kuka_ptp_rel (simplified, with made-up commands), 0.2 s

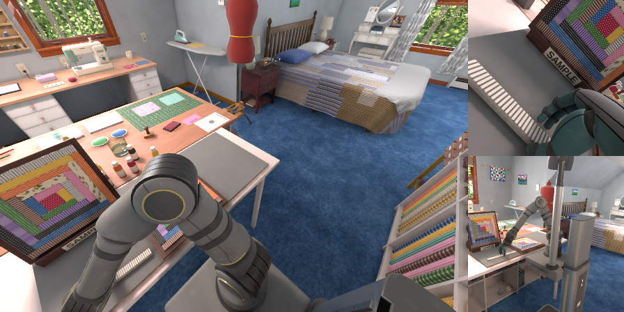R joints -11 25 46 127 -83 47 122, 354 264 30, 0 0 -100, 100 -7 0, 28, tips 12 19 104, 20 59 105, 5 60 105. Torso joints 553. Base. Camera -4 100 670, 49 -52 -69, -73 -69 0

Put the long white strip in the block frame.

PTP_REL {A1 -0.28, A2 0.50, A3 -0.34, A4 -0.08, A5 -0.60, A6 0.06, A7 0.49}
